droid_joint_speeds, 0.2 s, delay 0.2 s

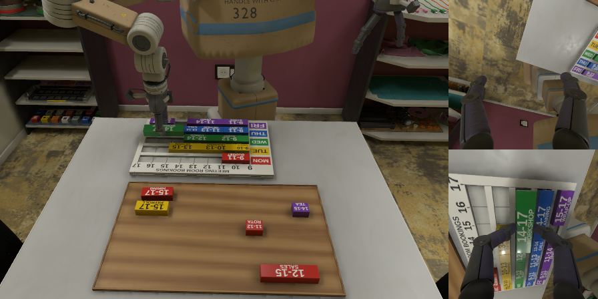R joints 100 68 -117 134 -74 -2 -6, 215 -360 69, -15 6 -99, -93 34 16, 24, tips 0 -18 145, 0 23 146. L joints 139 32 -115 117 -75 36 -99, 339 241 292, 0 0 -100, 0 -100 0, 126, tips 0 75 146, 0 -74 147. Torso joints 465. Base. Camera 1062 -472 661, -73 26 -63, 33 94 0

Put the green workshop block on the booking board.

[-0.10, 0.03, -0.04, -0.07, 0.08, -0.09, -0.07, 0.93, 0.000, 0.000, 0.000, 0.000, 0.000, 0.000, 0.00, 0.00, 0.00, 0.00, 0.00, 0.00, 0.00, 0.00, 0.000, 0.000, 0.000, 0.000, 0.000, 0.000, 0.000, 0.000, 0.000, 0.00]
